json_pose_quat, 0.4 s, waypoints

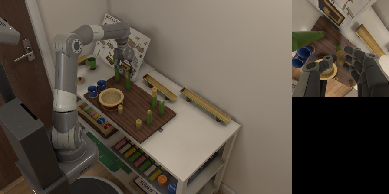R 614 218 166, 5 -7 -100, 61 -79 9, 24, tips 0 -23 176, 30 20 178, 0 24 179, -30 19 178. Base. Camera -287 -853 1371, 49 50 -71, 71 -70 0
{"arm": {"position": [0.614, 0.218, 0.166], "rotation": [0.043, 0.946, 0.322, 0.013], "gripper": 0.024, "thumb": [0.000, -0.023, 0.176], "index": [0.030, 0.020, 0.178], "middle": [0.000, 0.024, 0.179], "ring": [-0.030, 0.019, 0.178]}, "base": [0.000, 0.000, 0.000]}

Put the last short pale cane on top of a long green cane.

{"arm": {"position": [0.614, 0.218, 0.175], "gripper": 0.032, "thumb": [0.000, -0.028, 0.176], "index": [0.030, 0.025, 0.178], "middle": [0.000, 0.029, 0.179], "ring": [-0.030, 0.025, 0.178]}}
